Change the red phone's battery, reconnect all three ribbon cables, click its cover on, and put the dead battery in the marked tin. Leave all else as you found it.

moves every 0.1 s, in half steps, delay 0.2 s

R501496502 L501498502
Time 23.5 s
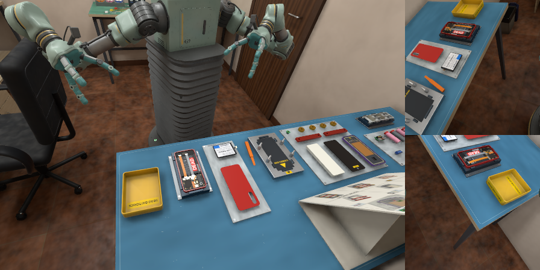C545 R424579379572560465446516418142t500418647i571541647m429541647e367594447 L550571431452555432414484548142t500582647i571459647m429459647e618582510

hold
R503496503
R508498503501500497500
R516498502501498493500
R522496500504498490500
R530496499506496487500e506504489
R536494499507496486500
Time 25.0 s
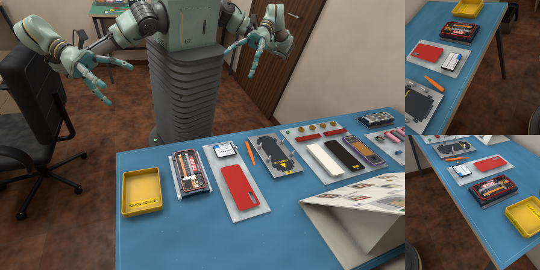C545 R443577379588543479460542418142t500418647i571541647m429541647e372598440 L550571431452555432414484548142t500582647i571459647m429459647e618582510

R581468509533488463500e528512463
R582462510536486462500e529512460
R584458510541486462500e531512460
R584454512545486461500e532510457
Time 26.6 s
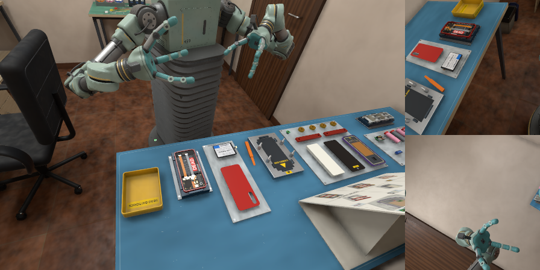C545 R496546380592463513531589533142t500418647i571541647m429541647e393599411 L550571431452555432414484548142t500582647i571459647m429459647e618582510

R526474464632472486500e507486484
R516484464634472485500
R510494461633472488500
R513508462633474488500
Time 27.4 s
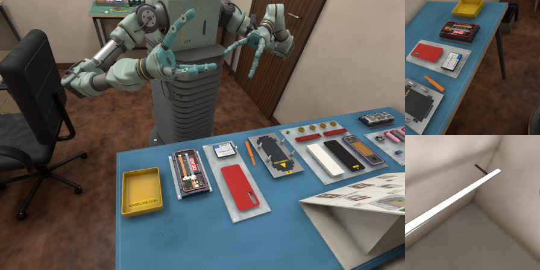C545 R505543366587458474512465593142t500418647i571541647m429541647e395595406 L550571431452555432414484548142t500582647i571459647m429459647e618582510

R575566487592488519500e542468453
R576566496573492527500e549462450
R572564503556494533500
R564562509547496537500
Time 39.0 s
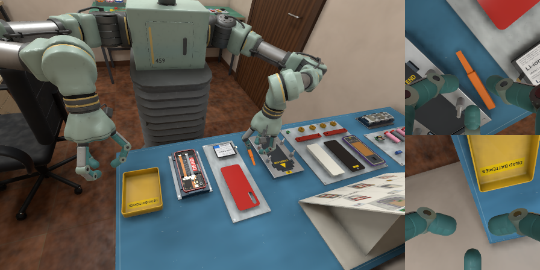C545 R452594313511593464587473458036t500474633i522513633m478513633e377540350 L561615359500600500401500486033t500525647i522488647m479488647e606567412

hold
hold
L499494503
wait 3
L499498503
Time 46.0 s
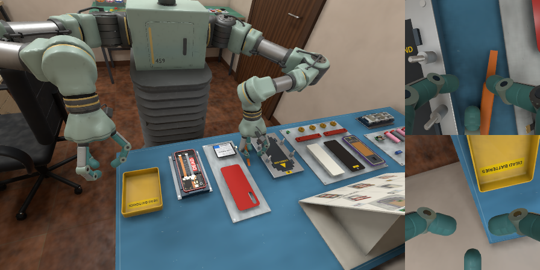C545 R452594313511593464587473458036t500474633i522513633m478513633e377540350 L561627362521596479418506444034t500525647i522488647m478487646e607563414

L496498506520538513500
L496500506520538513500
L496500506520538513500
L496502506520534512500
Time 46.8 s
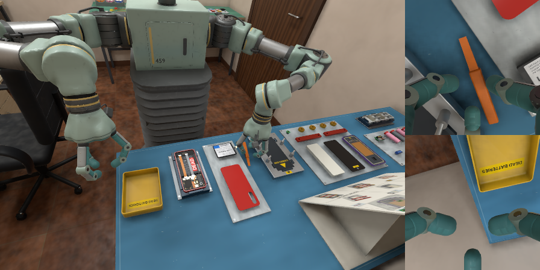C545 R452594313511593464587473458036t500474633i522513633m478513633e377540350 L559627364502600498402501483034t500525647i522488647m478487646e608562415

L501516502
hold
hold
hold
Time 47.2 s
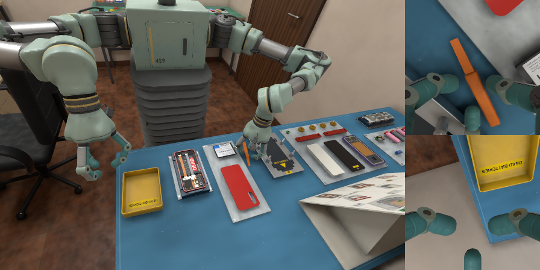C545 R452594313511593464587473458036t500474633i522513633m478513633e377540350 L559630364500600500401500486034t500525647i522488647m478487646e608563415

Lt500496500i496502500m503502500
Lt500495500m504502500
Lt500495500i495503500
L498500505502500499500t500495500i495503500m504502500
Lt500495500i495503499m504502500
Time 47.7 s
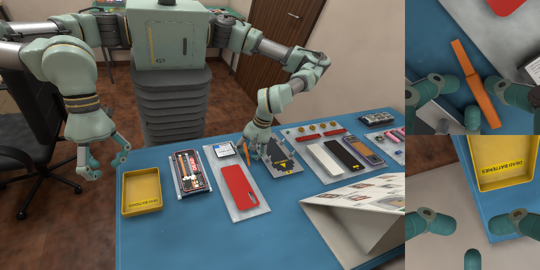C545 R452594313511593464587473458036t500474633i522513633m478513633e377540350 L559630364500600499401500486028t500521647i520488647m481489646e608563415

L498502505t500495500i494504499m504503500
Lt500500499i494504499m504503500
Lt500501500i499501500m505503500
Lm505504499
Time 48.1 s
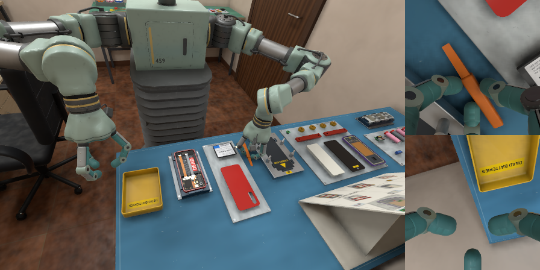C545 R452594313511593464587473458036t500474633i522513633m478513633e377540350 L559630364500600500401500486021t500517647i517490647m484490647e608563415

Lt500499500m505504499
Li500500499m506504499
Lm505504499
Lm505504499
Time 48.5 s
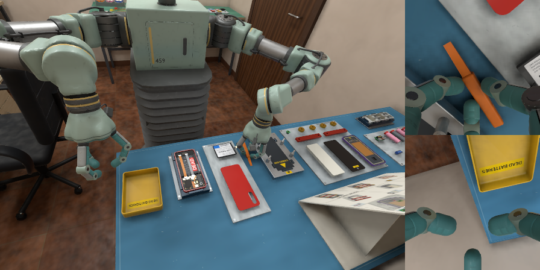C545 R452594313511593464587473458036t500474633i522513633m478513633e377540350 L559630365500600500401500486020t500519647i517491647m486491647e608563415

Lm506505499
hold
Lt500496498i497502499m505504497
Lt500492497i493504497m509506495
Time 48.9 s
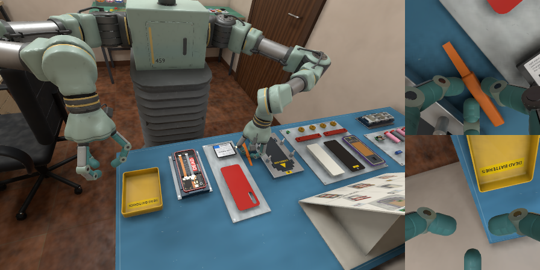C545 R452594313511593464587473458036t500474633i522513633m478513633e377540350 L559630365500600501401500486019t500519647i516491646m488492648e608563415

Lt500491496i492505496m509507494
hold
Li497504498
L501498502t500493497
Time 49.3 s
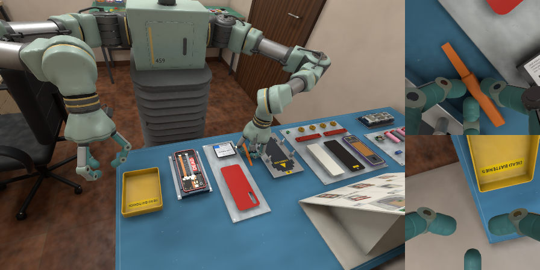C545 R452594313511593464587473458036t500474633i522513633m478513633e377541350 L559630365500600501401500487013t500518647i512492645m491492647e608563415

L501490502i499504499m506508496
L501478502
L499462503500490500500i496503498m506507496
L499452503500478500500
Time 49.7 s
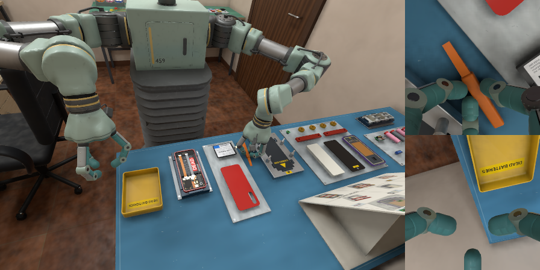C545 R452594313511593464587474458036t500474633i522513633m478513633e377540350 L559629364500600500401500486013t500518647i512492645m492492646e608562415

L498444501498466501500
L497444499500458500500
L493450494500454500500
L486458486500452500500
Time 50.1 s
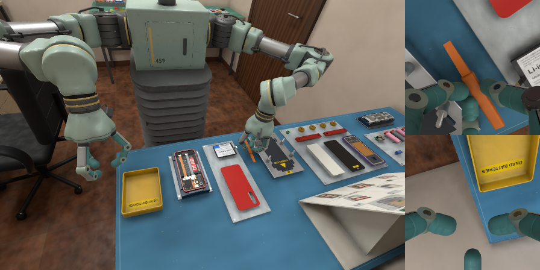C545 R452594313511593464587473458036t500474633i522513633m478513633e377540350 L559621364500600500404500471011t500518647i510493644m492492646e608559415

L480470478500452500500
L476478471500452500500
L471486464499454498500
L465492462499454498500
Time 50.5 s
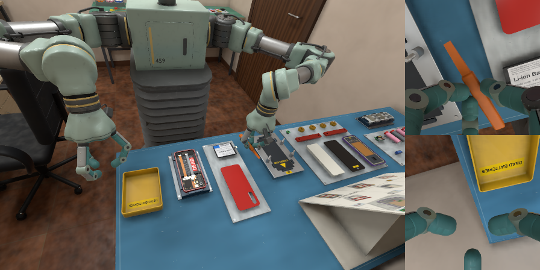C545 R452594313511593464587473458036t500474633i522513633m478513633e377540350 L556615361500600500416500446011t500518647i509493644m492492646e606558411

L462496459500454500500
L462498459500452500500
L463498457500452500500
L463498457498452501500
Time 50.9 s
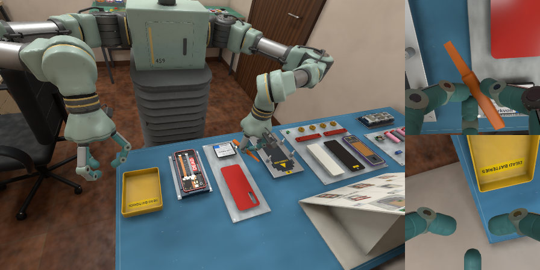C545 R452594313511593464587473458036t500474633i522513633m478513633e377540350 L551615354500600500434500425010t500518647i509493643m493492646e601559403

L463496457498454501500
L463498457498454501500
L463498457500454500500
L464498458500452500500
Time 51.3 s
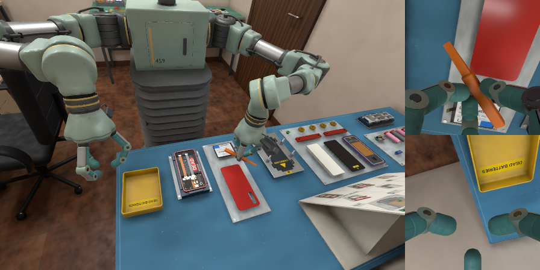C545 R452594313511593464587473458036t500474633i522513633m478513633e377540350 L544615346500600500457500410008t500516646i509493644m494493645e595561396

L464498458499452498500
L464498458497452499500
L464498458498452501500
L463496457498454501500
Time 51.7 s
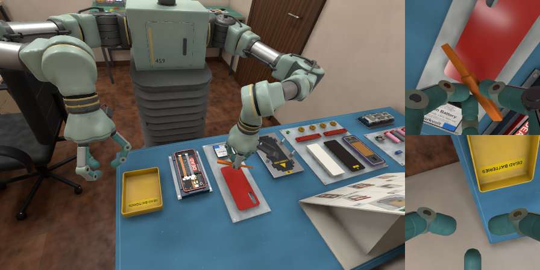C545 R452594313511593464587473458036t500474633i522513633m478513633e377540350 L538615339500600500483500401008t500516646i509493644m494493645e588562389

L463496457500454500500e448516462
L463496457500454500500
L464498458500452500500
L464498458498452501500
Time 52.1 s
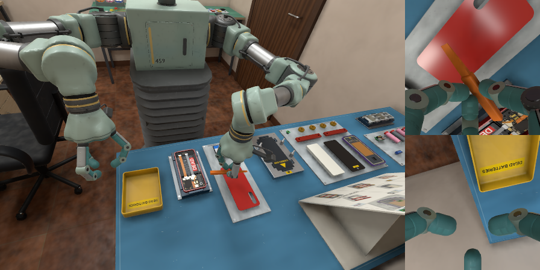C545 R452594313511593464587473458036t500474633i522513633m478513633e377540350 L532615331500600500510500401008t500516646i509493644m494493645e580564383

L464498458498452501500
L463498457498454501500
L463498457500454500500e442490467
L464498458500454500500
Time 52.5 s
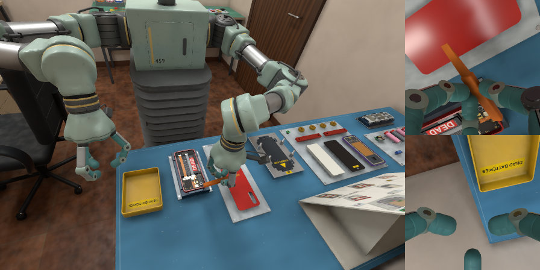C545 R452594313511593464587473458036t500474633i522513633m478513633e377540350 L526615324500600500538500407008t500516646i509493644m494493645e571565377

L466496458499452498500
L466496458497452499500e439484471
L466496458497452499500
L466496458498452501500
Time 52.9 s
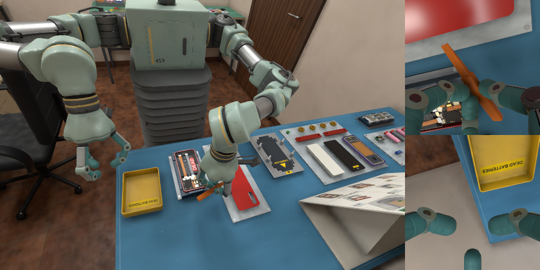C545 R452595313511593464587473458036t500474633i522513633m478513633e377540350 L520615316500600500561500421008t500516646i509493644m494493645e562563373

L464500458498452501500
L464506458498454501500e424494477
L468524463498460501500
L475544469500466500500
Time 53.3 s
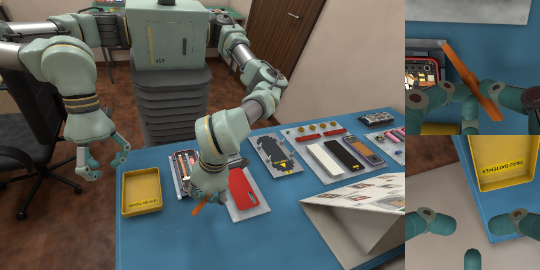C545 R452594313511593464587473458036t500474633i522513633m478513633e377540350 L514615308500600500581500441008t500516646i509493644m494493645e551562369

L484562483500478500500
L493570492
L500560500498496501500
L501542504
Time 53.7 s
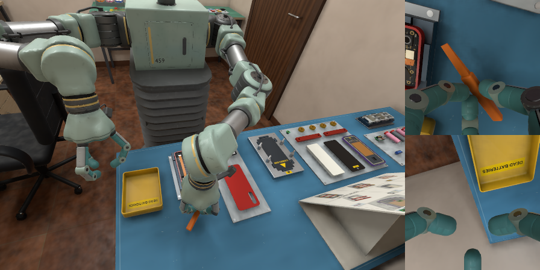C545 R452595313511593464587473458036t500474633i522513633m478513633e377540350 L510624304500600501589500454008t500516646i509493644m494493645e542566367

L501522504
Li500502500m503505498
hold
hold
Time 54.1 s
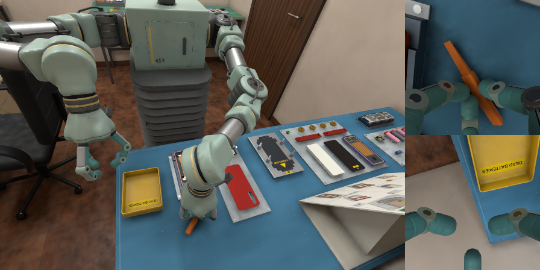C545 R452594313511593464587473458036t500474633i522513633m478513633e377540350 L510629304500600499589500455008t500516646i509493644m494493645e542569368

L502506506t500496498m502505498
L502504506t500504501i507497502m493500501
L502500506t500519502i521490503m477490503
L502496506t500529501i529484502m466484502
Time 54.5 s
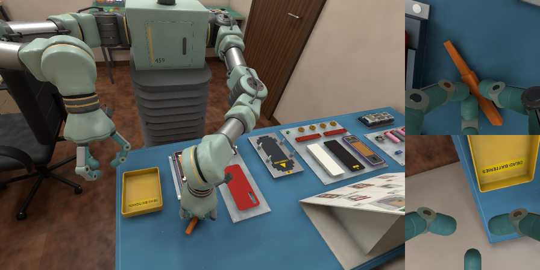C545 R452594313511593464587473458036t500474633i522513633m478513633e377540350 L510629304500600499589500455009t500517646i510493644m494493644e542569368

L501480504t500526500i525486501m469484501
L501460504
L500434506497504503500i511494500
R501496504 L502414510494506507500t500501500m498499500
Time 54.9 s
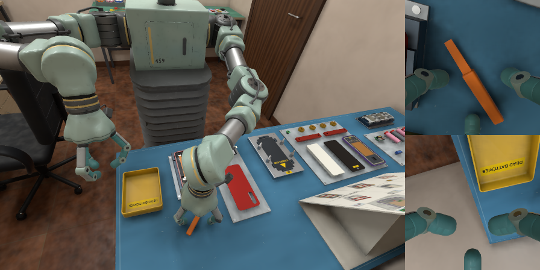C545 R452595313511593464587473458036t500474633i522513633m478513633e377540350 L510627304500600500589500455072t500546647i536479647m462478647e542568367

R514502503503500501500 L511400522489510511500i502499500
R530508501505500502500 L522402543488512513500
R559518498510500503500 L540424572487514516500i499500500
R583526497512500504500 L553448600487514516500
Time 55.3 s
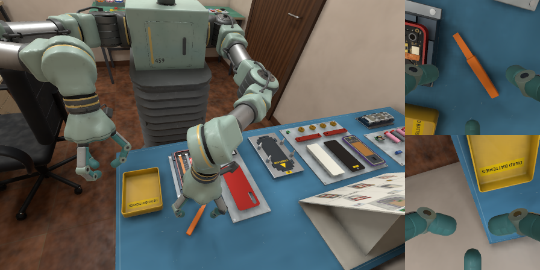C545 R453595313511593465587474458036t500474633i522513633m478513633e379540349 L511613306495600495587501450078t500547647i542476647m459477647e552561369

R602534496516500507500 L562468617488512513500
R608538496517498506500 L565478625488512513500e631538581
R612538494517498506500 L563482626488512513500e622540589
R612538494519498505500 L563484626488514513500e611542596
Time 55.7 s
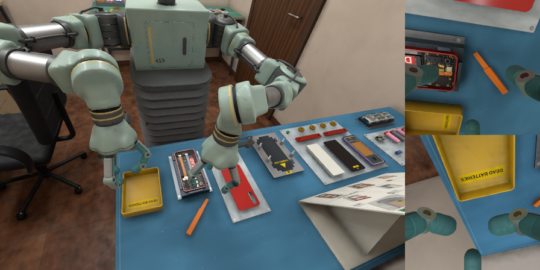C545 R468601312508596473588481456036t500474633i522513633m478513633e395541342 L520606323487598487583504444078t500547647i541476647m460477647e576564380

R613538496519500505500 L563482626488514513500e606534604
R611538497519500505500 L563484626488514513500
R610540495517500506500 L560484618488512513500
R610540495517498506500 L554486608489512511500
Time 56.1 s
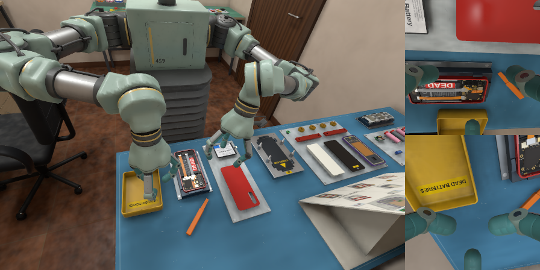C545 R487608311505599485588489455036t500474633i522513633m478513633e416544338 L531603343478596481578506437078t500547647i541476647m460477647e594570397

R607538494517500506500 L540488583492508507500
R601536494517500504500 L526492559496506506500
R580528496512500504500 L513494532
R557520497509500501500
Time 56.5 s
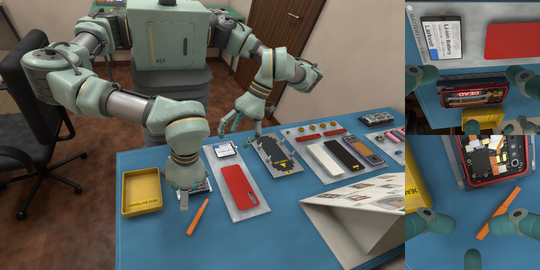C545 R506615310501600496589497454036t500474633i522513633m478513633e440550339 L538601359472593477574506433078t500547647i541476647m460477647e605572413

R530510499
R511502500502500499500
hold
hold
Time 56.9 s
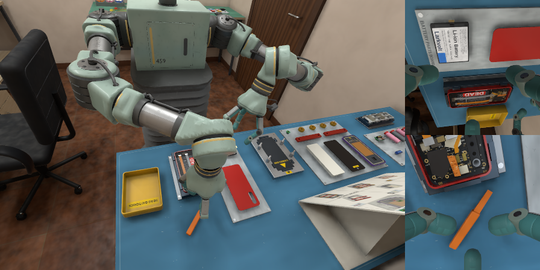C545 R513618309500600500589500454036t500474633i522513633m478513633e450553341 L539601360471593477573507432078t500547647i541476647m460477647e606572415

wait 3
R494498502
hold
hold
R496496501
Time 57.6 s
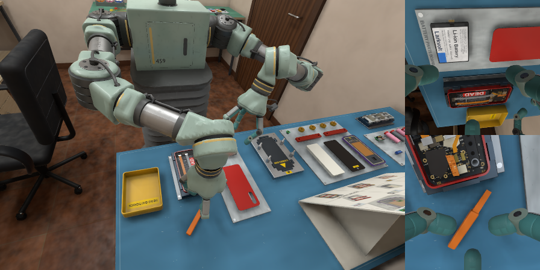C545 R513618309500600500589500455036t500474633i522513633m478513633e450553341 L539601360471593477573507432078t500547647i541476647m460477647e606572415

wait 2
R497506497
R498518490
R500540478500502500500
R502556471
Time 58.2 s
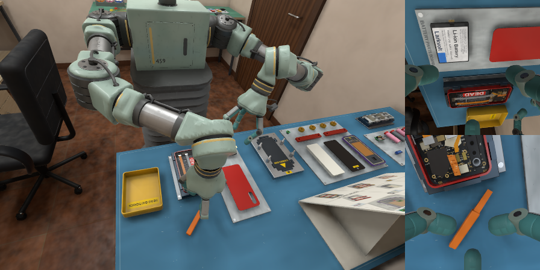C545 R513618309500600500589500454036t500474633i522513633m478513633e450554341 L539601360471593477573507432078t500547647i541476647m460477647e606572415

R500564474
R500560483
R499548492
R497536499
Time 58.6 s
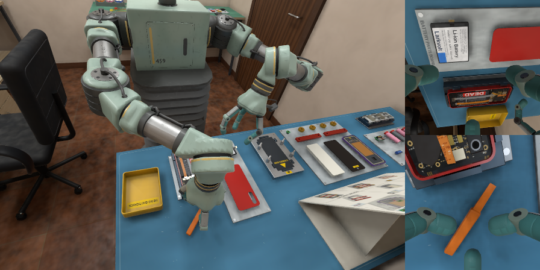C545 R514627304500600501589501454036t500474633i522513633m478513633e456561344 L539601360471593477573507432078t500547647i541476647m460477647e606572415

R496520501
hold
hold
hold
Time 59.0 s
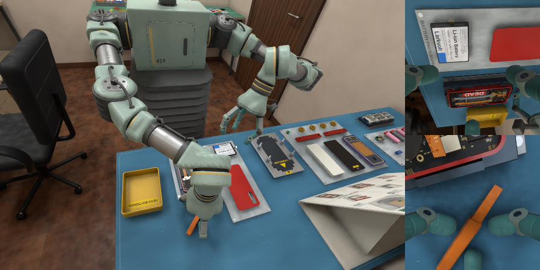C545 R514634303500600500589500454036t500474633i522513633m478513633e457564345 L539601360471593477573507432078t500547647i541476647m460477647e606572415

hold
Rt500505500i496498500m503498500
Rm504497500
Rt500505500i496498500
Rt500503500i496498500m504498500
Rt500503500i496498500m504498500
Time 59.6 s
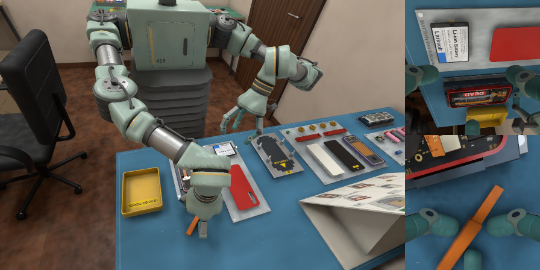C545 R514634303500600500589500454029t500478633i520511633m481511633e457564345 L539601360471593477573507432078t500547647i541476647m460477647e606572415

Rt500503500i496498500m504498500
Rt500504500i496498500m504498500
Rt500499500i496497500m504497500
Ri496497500m499500500
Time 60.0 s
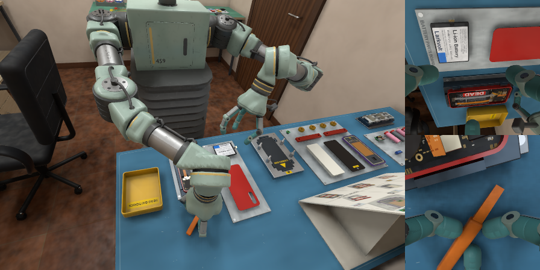C545 R514634303500600500589500454021t500481633i516509633m484509633e457564345 L539601360471593477573507432078t500547647i541476647m460477647e606572415

Ri495497500m499500500
Rt500502499i499499499m502499499
Rt500505498i497498497m505497497
Rt500507496i496497495m508495495
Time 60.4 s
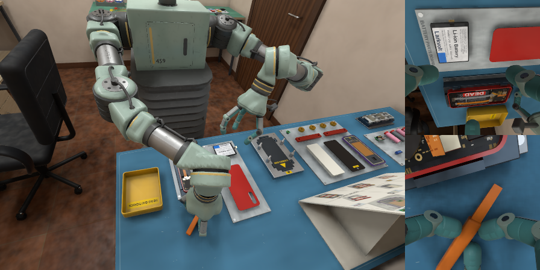C545 R514634303500600500589500454019t500479633i512507633m485509633e457564345 L539601360471593477573507432078t500547647i541476647m460477647e606572415

Ri495496496
R497496503t500506497
R497486503m502495498
R497474503499502498500i498495498
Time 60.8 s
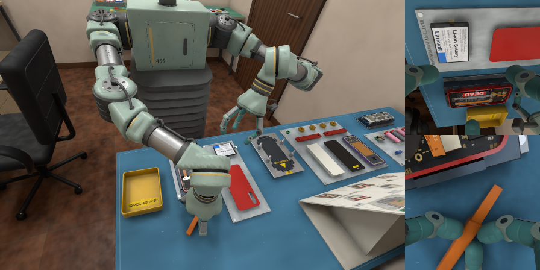C545 R514634303500600500589500454013t500481632i510508631m490508631e457564344 L539601360471593477573507432078t500547647i541476647m460477647e606572415

R497460503499510498500
R497452503499520498500i496496497m504496497
R497446503500532500500
R496444506500540500500
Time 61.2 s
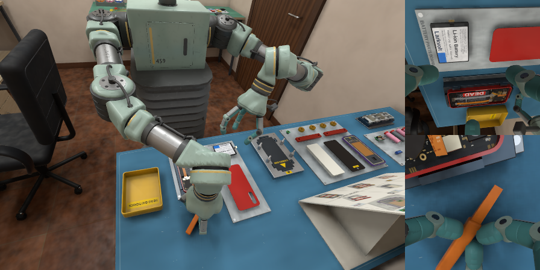C545 R514630303500600500587500451013t500481632i509507631m491507631e455561344 L539601360471593477573507432078t500547647i541476647m460477647e606572415

R494448513500544500500
R491458521500546500500
R487472531500546500500
R481484540500546500500
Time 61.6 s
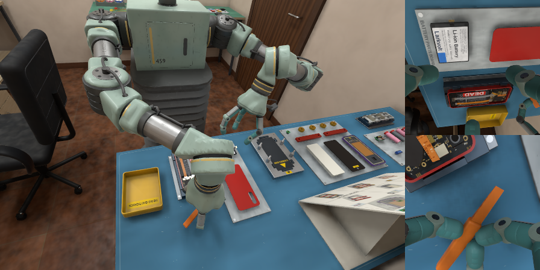C545 R514622304500600500574500433011t500481632i508507630m492507630e453555342 L539601360471593477573507432078t500547647i541476647m460477647e606572415

R479494549500546500500e463474489 Le500502500
R478500554502546499500
R478502554502544499500
R480504551502540499500
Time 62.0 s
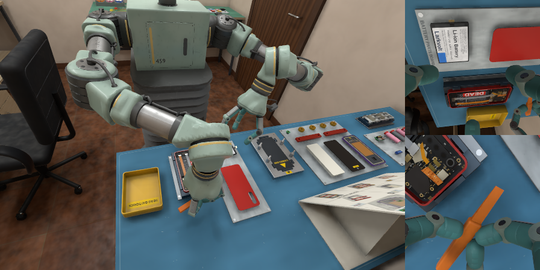C545 R511619310500600499554499416011t500481632i508507630m492507630e446550340 L539601360471593477573507432078t500547647i541476647m460477647e606572415

R483504539500530500500
R487502527500522500500
R491500516
hold
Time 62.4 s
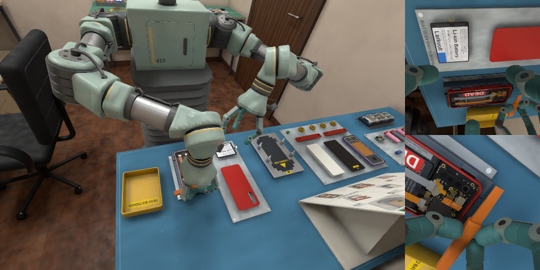C545 R508620318500600500534500406011t500481632i508507630m492507630e442548339 L539601360471593477573507432078t500547647i541476647m460477647e606572415

hold
hold
R498504501
R498514501
R498524501
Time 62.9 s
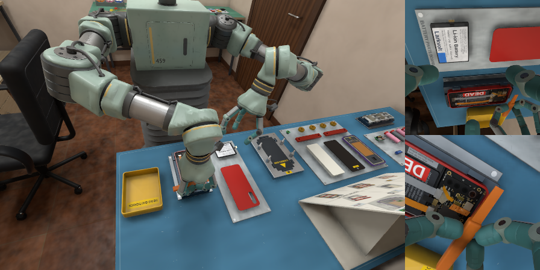C545 R508621319500600500531500405011t500481632i508507630m492507630e441547339 L539601360471593477573507432078t500547647i541476647m460477647e606572415

R498530501
R498528501
R499522503
R499514503500500500500
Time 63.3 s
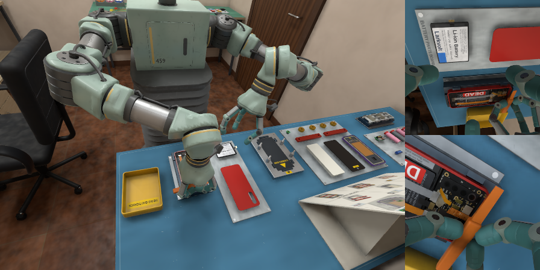C545 R508625319500600500531500405011t500481632i508507630m492507630e442551339 L539601360471593477573507432078t500547647i541476647m460477647e606572415

R497512503
hold
R496508501
hold
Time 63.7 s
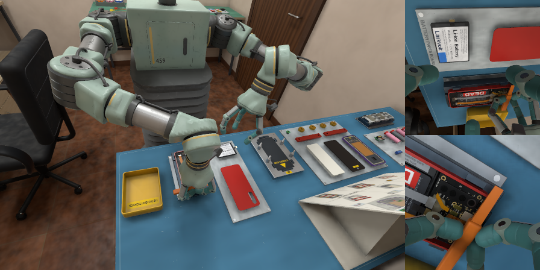C545 R508627319500600500531500405010t500482631i507508630m493508629e442552339 L539601360471593477573507432078t500547647i541476647m460477647e606572415

hold
Rt500511495i492491492m508491493
Rt500519488i482486481m517486482
R496496501t500524482i477483472m522483473
R496484501
R491466504500500506500t500523484i477482472m523482472
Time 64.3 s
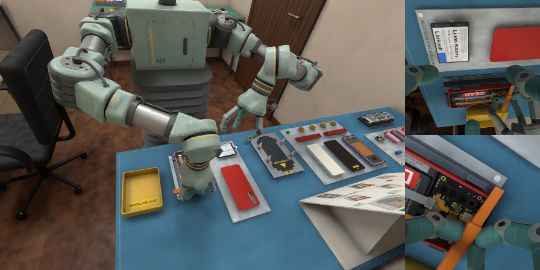C545 R508627319500600500531500405009t500483630i506508629m494508629e442552339 L539601360471593477573507432078t500547647i541476647m460477647e606572415

R485452506500502511500t500522485
R472452511500502522500i477482471
R460462514499502530500
R452472515498502539500i477482470
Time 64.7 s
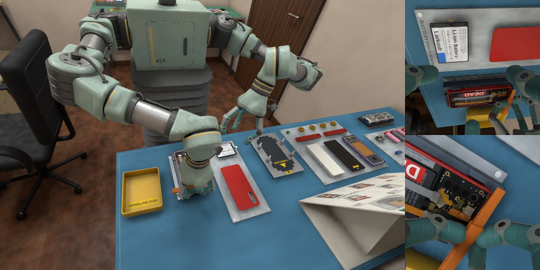C545 R506622320496600500531501405008t500485629i506509630m494509630e443547340 L539601360471593477573507432078t500547647i541476647m460477647e606572415

R449478514499502541500
R451482513499502541500
R455484511500502537500
R465488510500502528500
